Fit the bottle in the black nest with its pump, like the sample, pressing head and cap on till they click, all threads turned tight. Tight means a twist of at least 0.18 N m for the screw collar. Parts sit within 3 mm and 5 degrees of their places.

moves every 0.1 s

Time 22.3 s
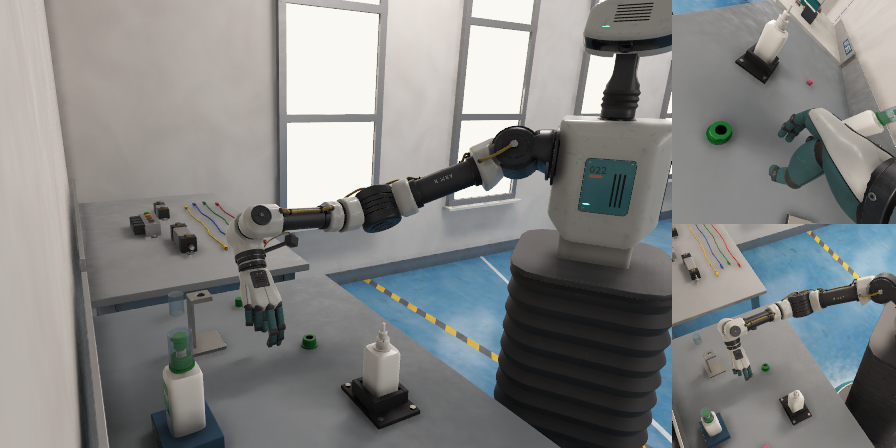C516 R467625471500600500545500411045t515517624i524577625m506577625r490540566l479539560e527567520

R505492501500495500500
R510489504500490500500
R516487508500486500500
R520489510500483500500
R523492512500482500500
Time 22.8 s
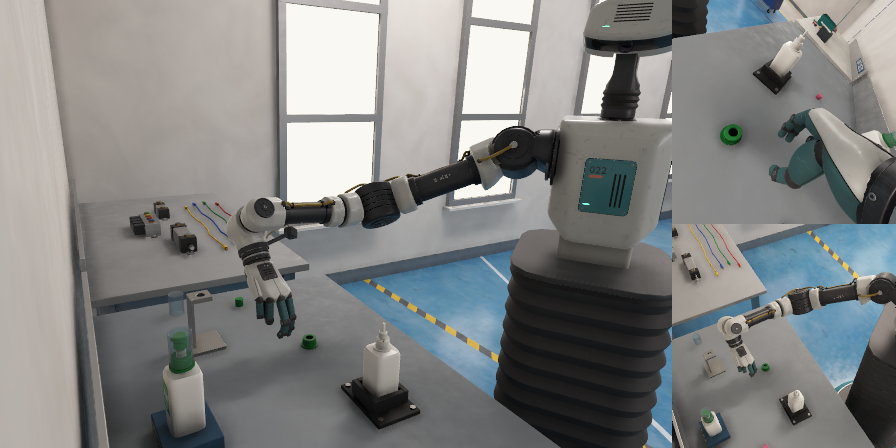C516 R472621474500600500561500421045t515517624i524577625m506577625r490540566l479539560e527566523

R524496512500482500500
R524498513500482500500
R524501512500482499500
R523503512500482499500
R521505511500483500500
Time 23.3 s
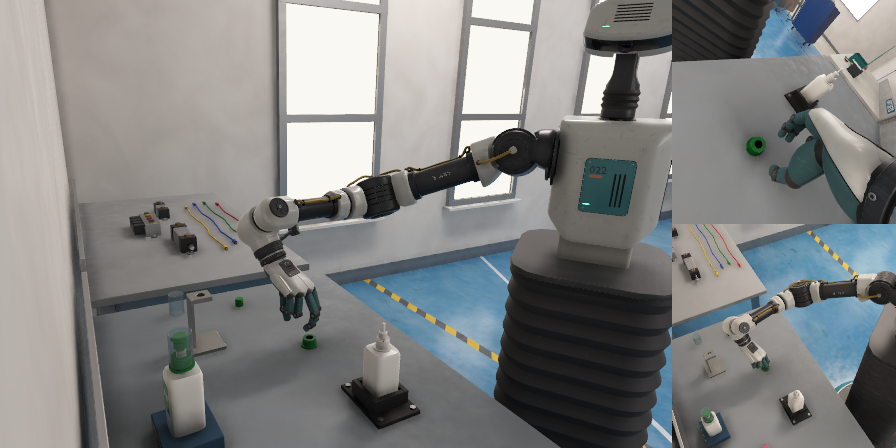C516 R483622481500600500583500444045t515517624i524577625m506577625r490540566l479539560e528563532

R519507509500484500500
R514507506500488500500
R508505504500493500500
R504501502500497500500
hold
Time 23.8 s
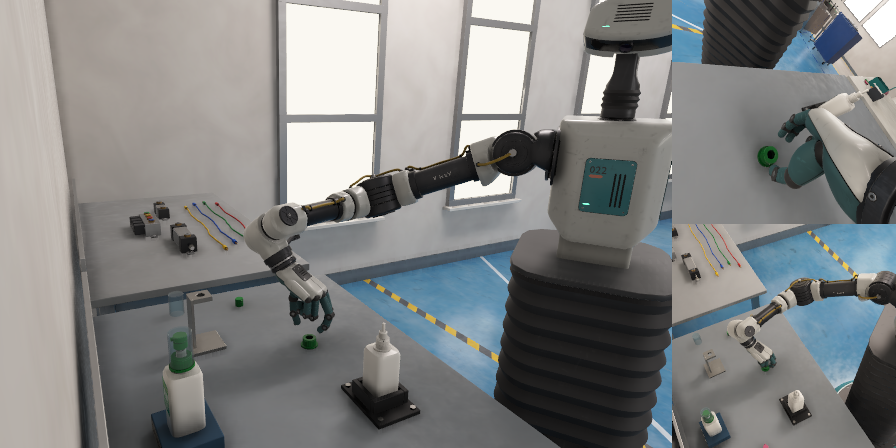C516 R488625484500600500592500460045t515517624i524577625m506577625r490540566l479539560e528563534

hold
hold
R501503500500500500500
R501508500
R501515500
R501518500
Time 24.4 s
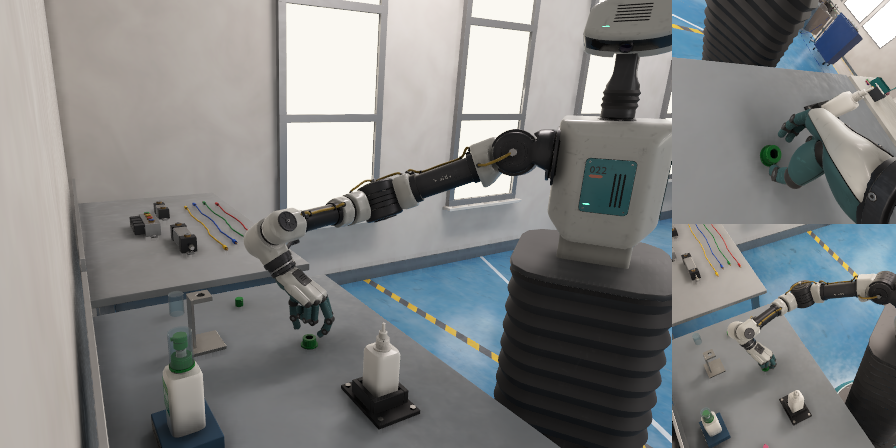C516 R488628484500600500592500461045t515517624i524577625m506577625r490540566l479539560e529566532

R502517500
R501512500
hold
R502500500
hold
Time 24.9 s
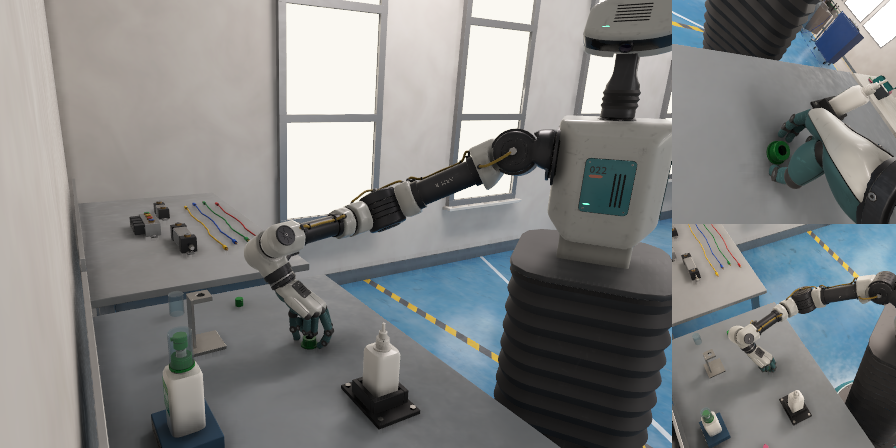C516 R488635484500600500592500461045t515517624i524577625m506577625r490540566l479539560e531571529

Rt500512500i500488500m500488500
hold
Rt500511500i500488500m500488500
Rt500503500m500495500
Rt501503499i499498499m500499499
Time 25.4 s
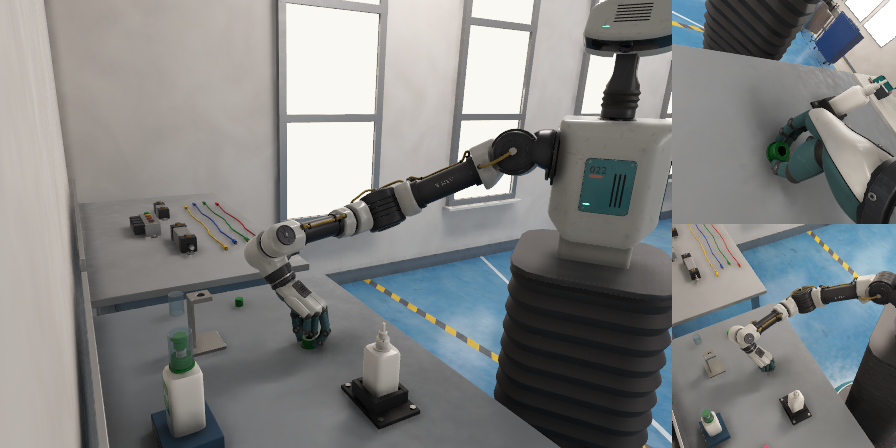C516 R488634484500600500592500461026t515525625i524566626m506566626r490540566l479539560e531570529

Rt502513497i499495498m500496498r500500498l500500498
Rt502521493i498492497m499492496r500500497
Rt502521493i498490497l500500497
Rt502521494i498488497m499489496r500500497
Rr500500497l501501498
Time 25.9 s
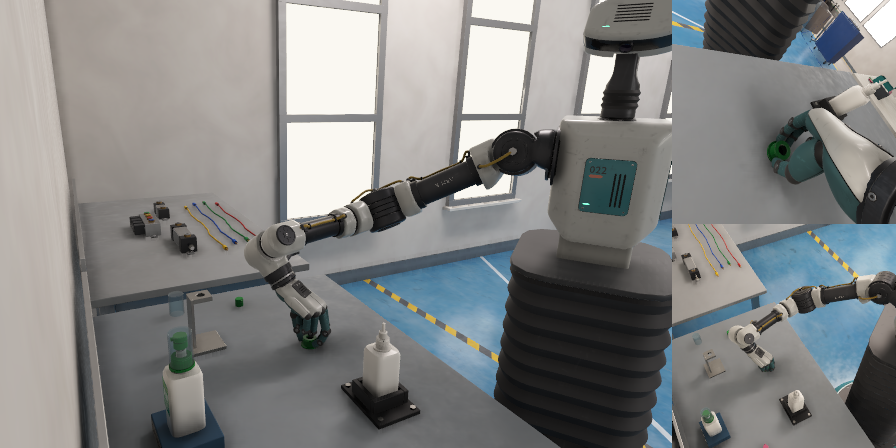C516 R488634484500600500592500461023t515528624i523566626m506566625r490540562l479539556e531571529

Rl501501498
Rt501520494m500491497r500500497l501501498
Rl500500498
hold
R501492500r500501498l500500498
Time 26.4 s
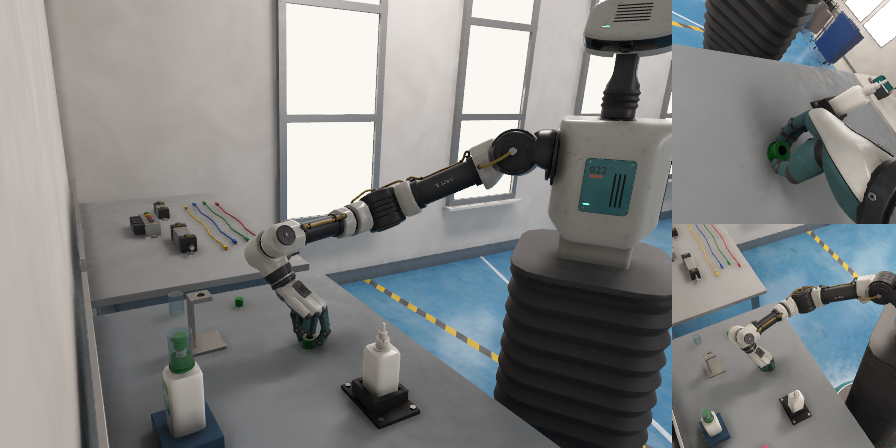C516 R488634484500600500592500461023t515527624i524566626m506565625r490540559l479540554e531571529

R502485499
R506476494
R511470487r499501499l500501499
R516465478500501500500
R520462471500502500500
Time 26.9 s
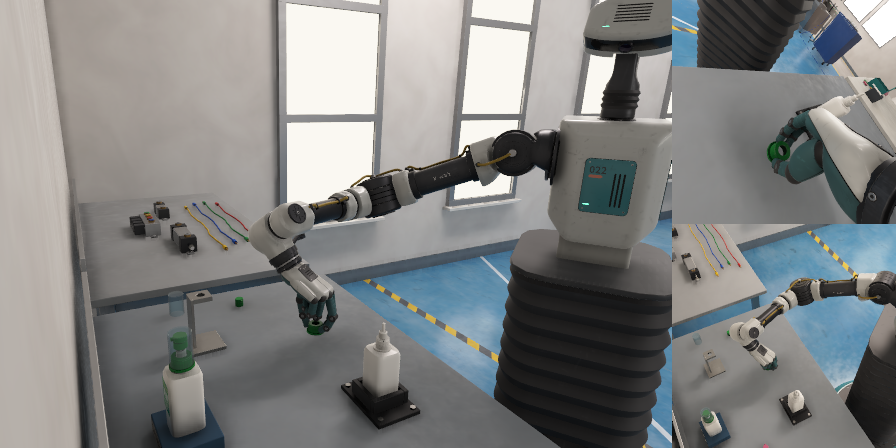C516 R492621478500600500592500460023t515527624i524566626m506565625r490541557l478541552e529563534

R523461467500503500500r500501499l500501499
R523461466500504500500
R524463465499505499500
R524464465499505499500
R524465464499506500500
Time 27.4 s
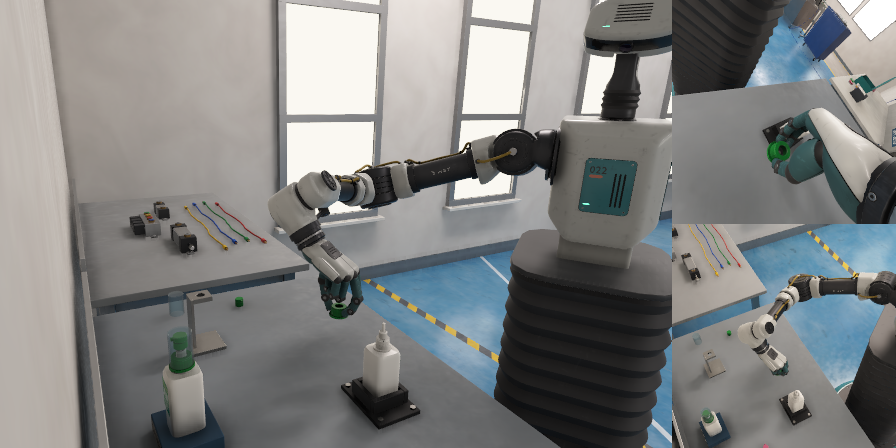C516 R505603461500600500588500453023t515527624i524566626m506565625r490542556l478542551e526558534

R525466463500506500500
R525468462500507500500
R526468461500508500500
R525472462500508500500
R524477465500507500500
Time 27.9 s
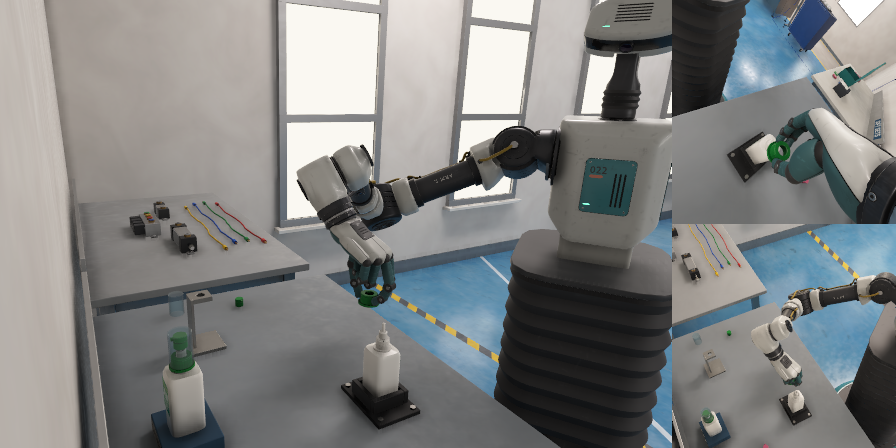C516 R518588442500600500582500442023t515527624i524566626m506565625r490542556l478542551e527567521

R519485473499506500500
R514492482499504500500
R507497491
R503498497500501500500
hold
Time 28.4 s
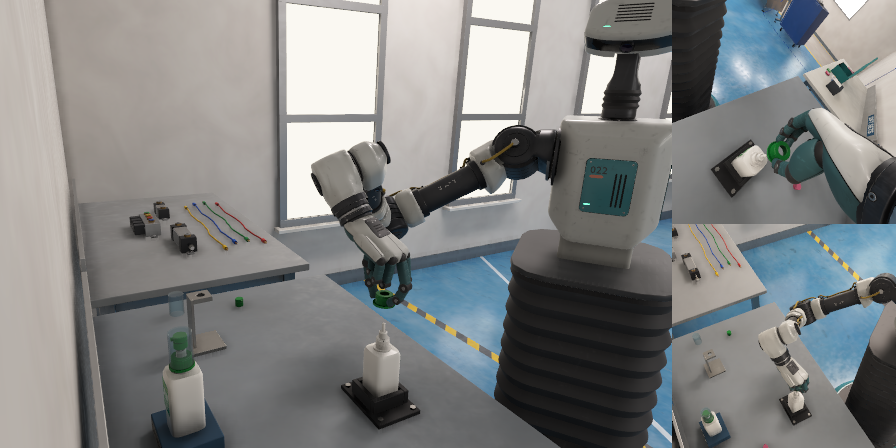C516 R522585436500600500578500438023t515527624i524566626m506565625r490542556l478542551e529573512

hold
hold
Rt500520494r500501500
hold
R501499500
hold
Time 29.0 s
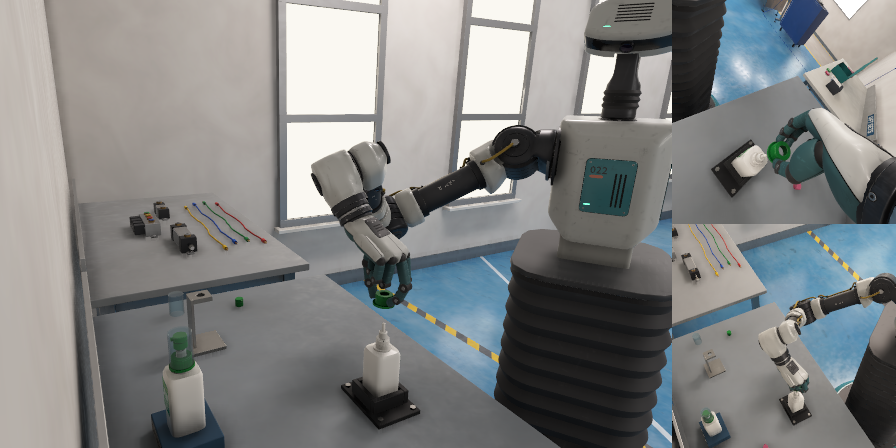C516 R522585436500600500578500438023t513527624i523565626m506566625r490543556l478542551e529573512

hold
hold
R502503500500497500500
R503508501500494500500
R503514501500490500500
R502519501500488500500
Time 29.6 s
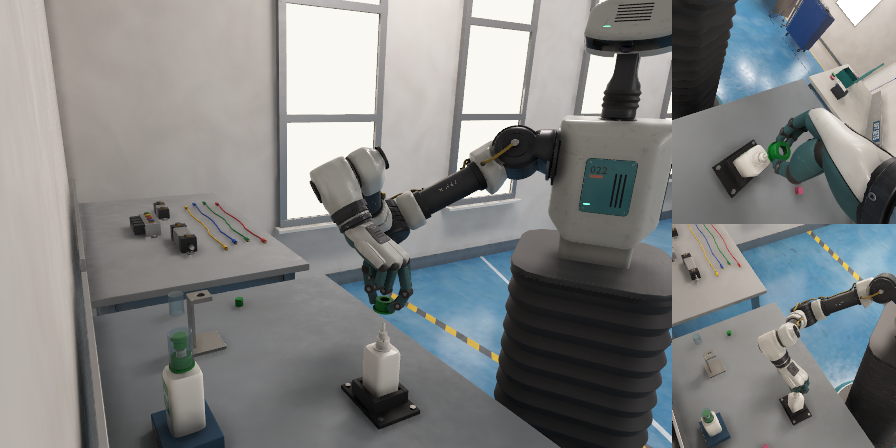C516 R523589436500600500583500444023t513527624i523565626m506566625r490543556l478542551e531575511

R502523500500490500500t503520494m500490496
R502524501500494500500
R502523501
R502521501
R501517500
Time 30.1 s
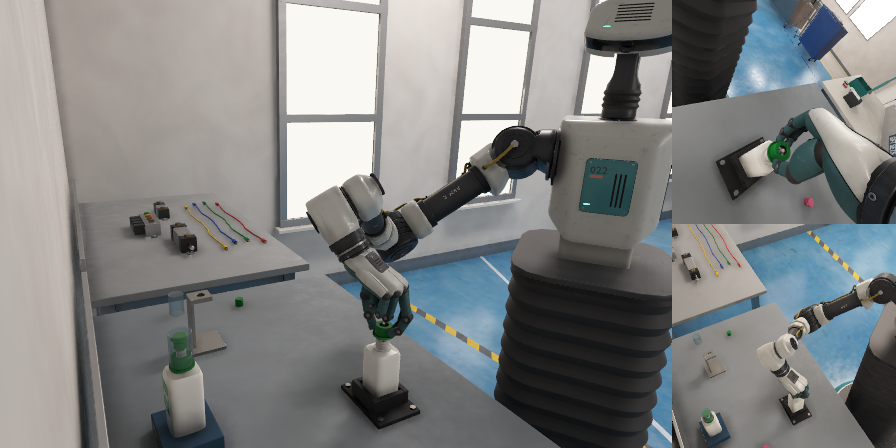C516 R523601436500600500588500453023t514527624i524565626m506566625r490543556l478542551e535582509

R502512500
R502505500
hold
R501500500
hold
hold
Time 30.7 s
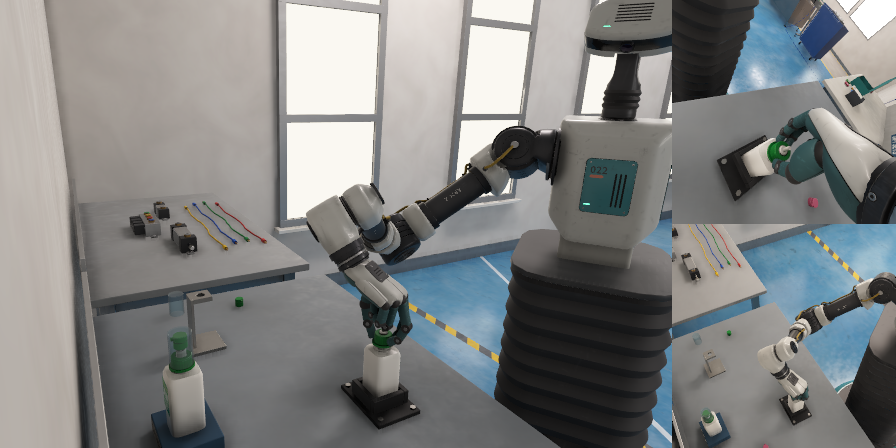C516 R523604436500600500588500453023t514527624i523565626m506565625r490543556l478542551e536583509

R501500499500508500500
R501499499500518500500
R501500500501534500500
R500500501501547500500t502519495m500491497
R501500501500551501500
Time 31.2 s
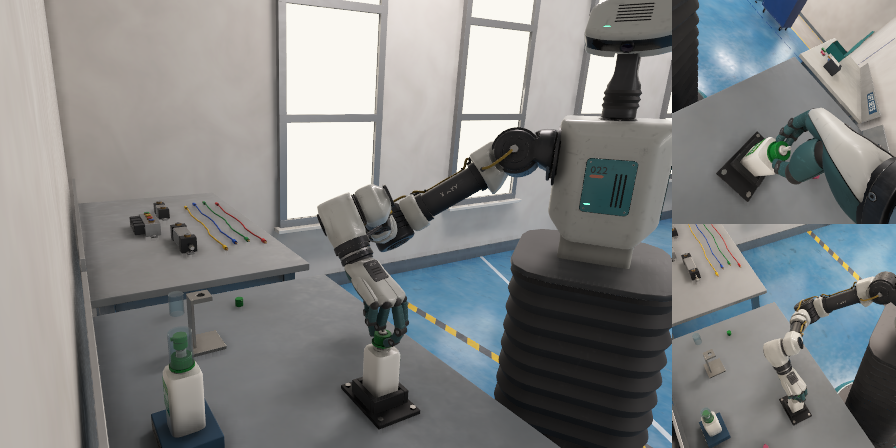C516 R523604436500600501561501420023t514527624i524565626m506565625r490543556l478542551e534578524

R501500500499548501500
R502500499499545500500t502518495i499490497m500492497
R502500499499543500500t503517495i499491497
R501500499500541500500t503516496i499492498m500493498
R501500499500541500500
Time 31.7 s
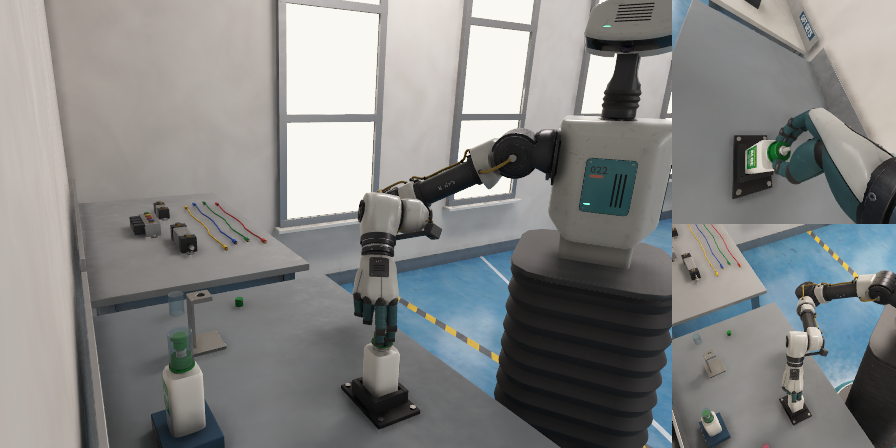C516 R523604436500600500487500401023t513527624i524565625m506566625r490543556l478542551e536575537

R501499499500540500500t503517495m500492497
R501499499500538500500i498491497
R501499499501537500500t503516496
R501499499501538500500
R501499499501540500500t503520494i499490497m499491497
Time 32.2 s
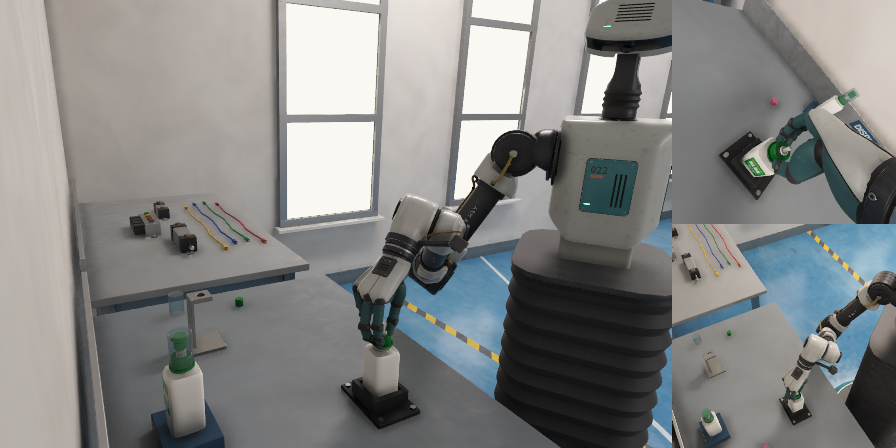C516 R523605436500600499429500429024t514526624i524565625m507566625r490543556l478542551e563606512

R501499500501542500500t504522493i499489497m499490496
R502499500501539500500t504523493
R502499500501531501500
R502499500501517501500t502511497i499494498m500495498
R501499500501502500500t500499500i499500500m500499500
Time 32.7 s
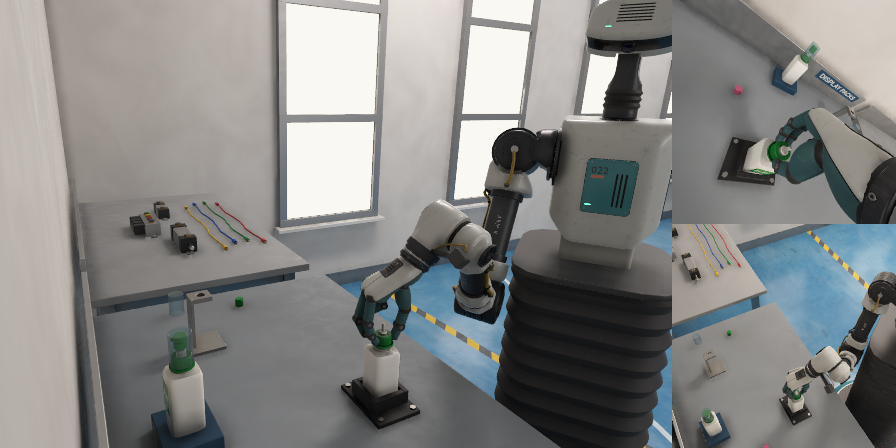C516 R523605436500600500403500478023t514527624i525565625m507566625r490543556l478542551e583610488

R501499500500486500500t500497500i500502500m500502500
R501499500500470500500t500496500i500504500m500504500
R501498501500461500500t501495500i500507500m500506500r500499502l500499501
R501498501500460500500t501497500m500506500r500498504l501498505
R502498500499462500500m500503500r500499503l500499503
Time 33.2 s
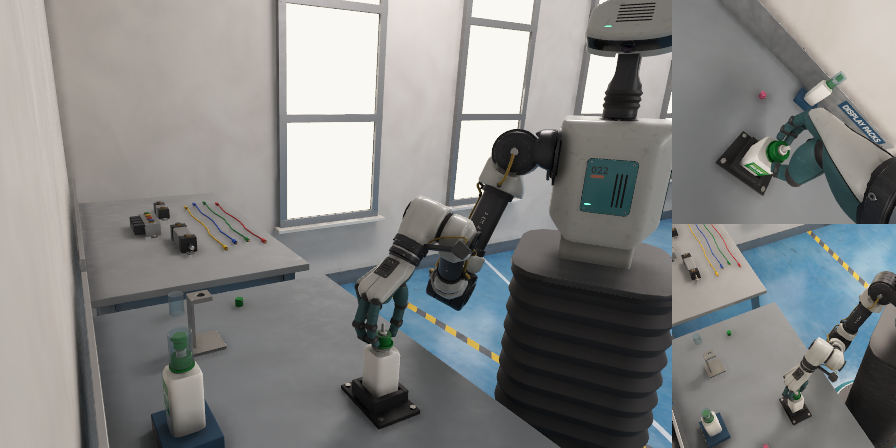C516 R523605436500600501420500441034t514522624i524571625m507571625r490542557l478542552e567607507

R502498499499464500500r500499506l501498506
R503498499499465499500
R503498498499465499500r500499505
R503498498499464499500r500500502l500500502
R502498498500460499500r500500502
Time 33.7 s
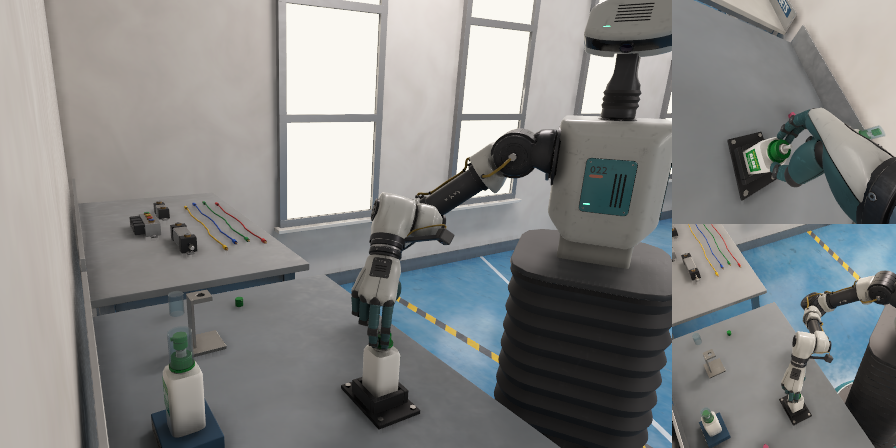C516 R523605436500600501477500403037t515521624i524573626m507573625r490540565l479539559e540581535

R501498498500458499500r500500501
R500497498499456499500
R500497498499456500500
R501498498499455500500
R501498498499452500500
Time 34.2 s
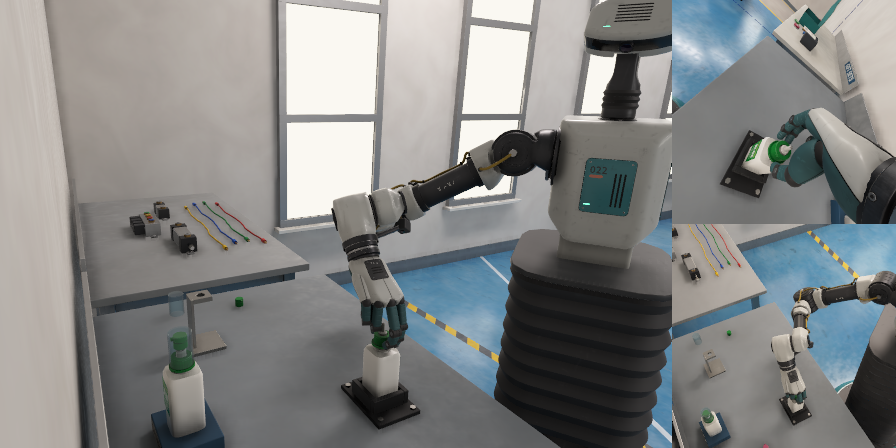C516 R523605436500600501550501413037t515521624i524573626m507573625r490540566l478539559e533575529

R501498499500452499500t500504500i499494500m500496500
R502498499500463500500
R502498499500480500500t500504500i500494500m500496500
R501499501500499500500t500504500i500496500m500496500
R500499502501519500500m500496500
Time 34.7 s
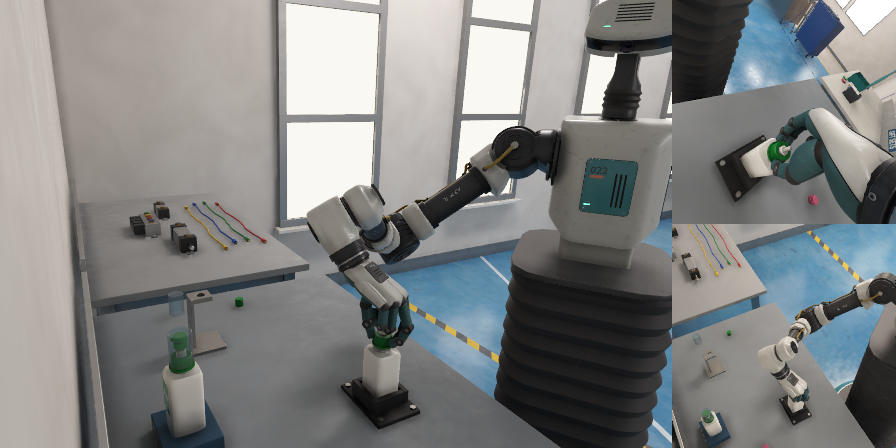C516 R523605436501600499585499448027t515525624i524567626m507568625r490540566l478539559e536583511

R500500502501538501500t500502500m500499500
R501499501500549501500t502511497i499494498m499496498r500500498l500500499
R501499500500551501500t503519495i499490497m499492497r500500497l501500497
R502499499499548500500t503521494i498489497m499489496
R502499498499544500500t503521494i498488497m500487496r500500497
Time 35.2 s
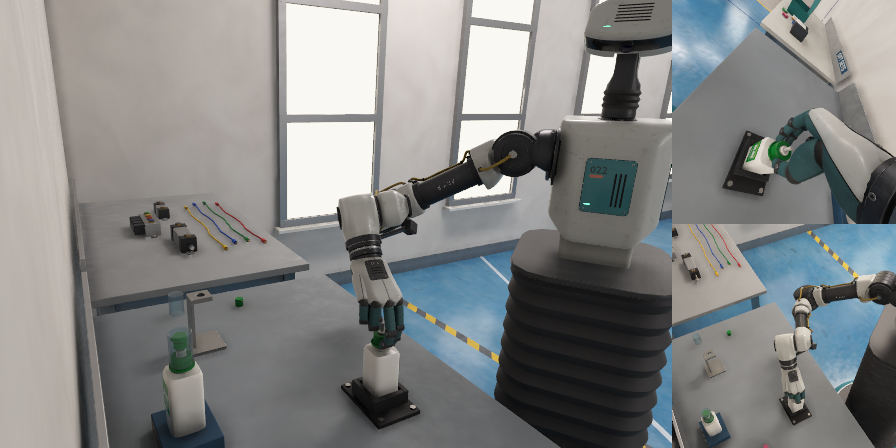C516 R523605436500600501526501403024t514527624i524565625m506568625r490540563l479539557e533571535

R501498499500542500500m500487495r500500497l501501498
R501498499500541501500i499488496l501500498
R501499499500539501500t503520494r500500497l500500498
R501498499500538501500i498489497l500500498
R500498499500537500500t503521494i498489497m499487495r500501497l500500498
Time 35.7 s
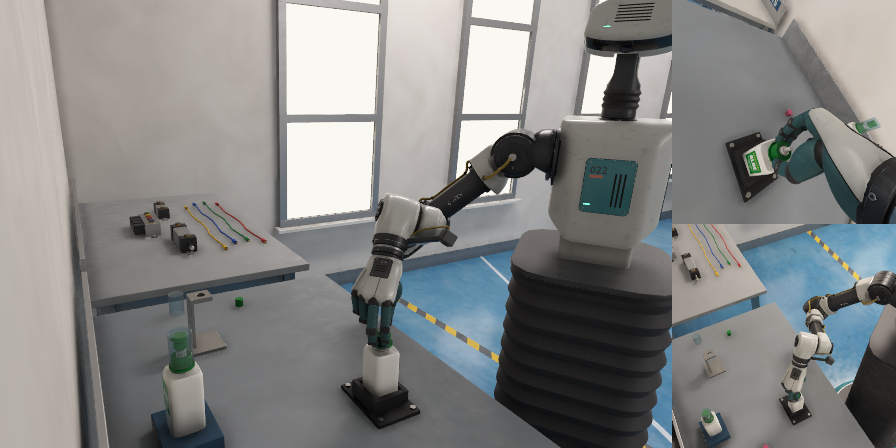C516 R523605436500600499463499407023t514527624i524564625m507568626r490540560l479539554e548592529

R501498499501536500500l500501498
R501499499501538500500t504521494
R501499500501540500500t504520494i498490497r499501498l500501499
R502499500502540500500t504518495m499488496l500501499
R502499500502535500500t503517495i498491497m499489496r499501499
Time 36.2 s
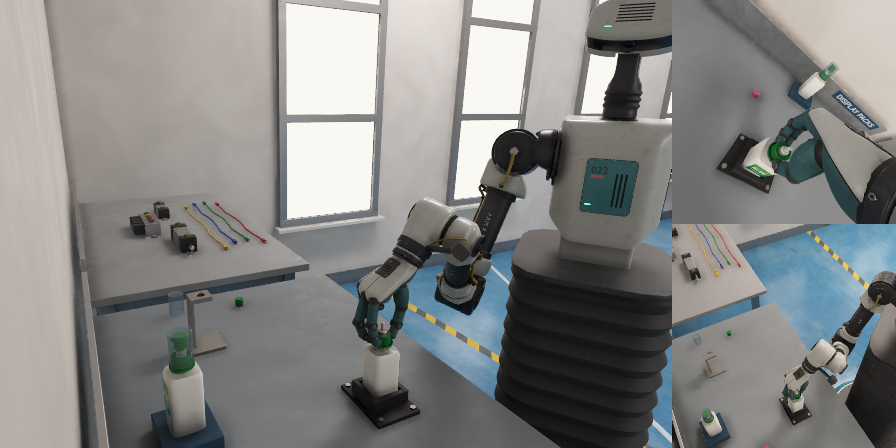C516 R523605436500600499413500451024t515527624i524564626m506568626r490542557l479541552e577610497

R502499499501526500500t503515496i499492498m500491497
R501499500501511500500t501506499i500497499m500496499
R501498500501497500500t500499500i500501500m500501500
R501498501501480500500t500497500i500503500m500503500
R501498500500465500500t500496500i500504500m500505500
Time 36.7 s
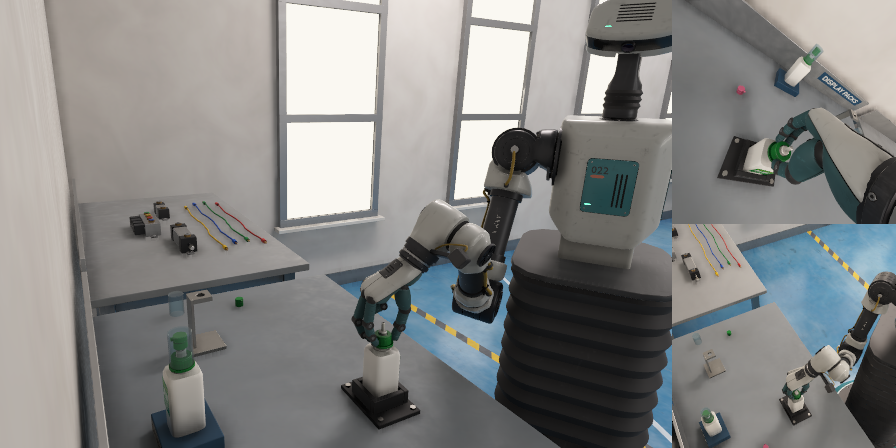C516 R523605436500600500405500468027t514525624i524566626m506569626r490542556l478541551e580610492

R501498500500458500500t500495500i500508500m500505500r500499504l500500502
R501498500500460500500i499506500m500502500l500499503
R502498500500462500500t501499500i499503500r501497505
R503498499499464500500r500499505l501498505
R503498499499464499500r500500504
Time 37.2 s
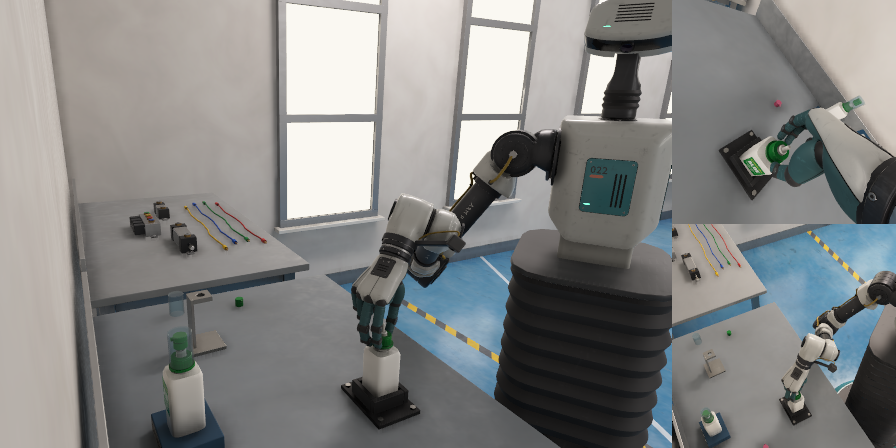C516 R522605436499600501441500419037t515521624i524573626m506573626r490540561l478540554e554598523

R503498499499464499500r500501503l500500503
R503499498500462499500r500500502l500500502
R502499498500459499500r500500502
R501498498499457499500
R500498498499456499500
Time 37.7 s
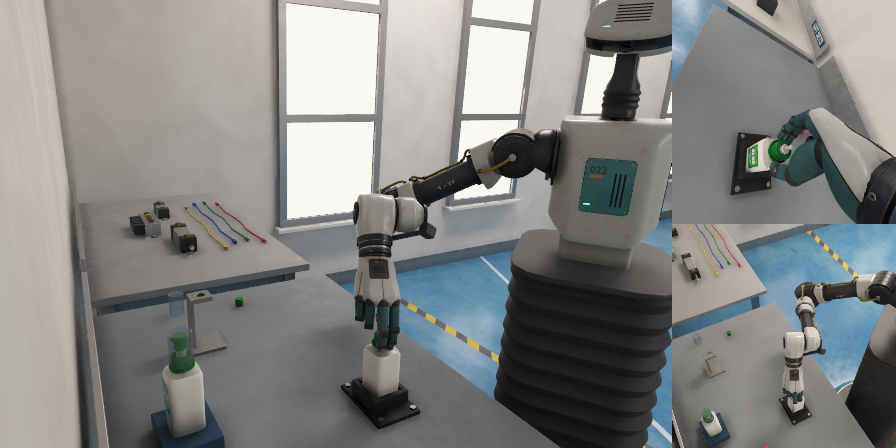C516 R523605437500600501512501401036t515521624i523572626m506573626r490540566l478539559e534571537

R500498498499456499500
R501498498499453499500
R501498498500450500500t500502500i500496500m500497500
R502498498500456500500t500505500i500494500m500494500
R502498499500469500500i500494500
